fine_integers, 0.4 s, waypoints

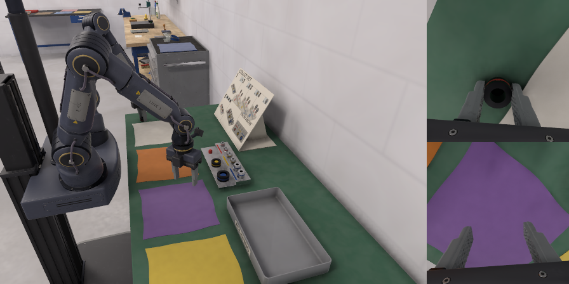R 401 -283 967, 1 0 -100, 70 -71 0, 64. L 311 438 876, 7 4 -100, 42 -91 0, 32. Base. Camera 262 -1088 1596, 25 82 -51, 96 -29 0
40139,-28339,96668,29084,11863,135,6444,31057,43788,87635,-30434,-6682,-1276,3243,0,0,0

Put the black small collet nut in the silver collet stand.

40114,-28338,96679,29096,11870,144,6444,32512,41693,92638,-30563,-6121,-1288,123,1,3,1
